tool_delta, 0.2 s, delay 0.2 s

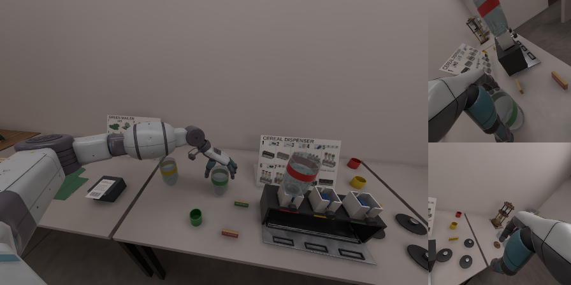R 662 201 73, 21 97 14, 82 -25 52, 30, tips 22 23 153, 22 93 155, 9 54 93. L 28 541 508, 1 100 0, -100 1 0, 109, tips 21 7 153, 30 -123 155, 5 -123 155. Base. Camera 685, 0 56 83, 100 0 0

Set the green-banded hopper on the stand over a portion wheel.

R500500500500500500501t500501500i500499500m500500500 L500500500500500500488t500494500i499508500m500507500 B500500500
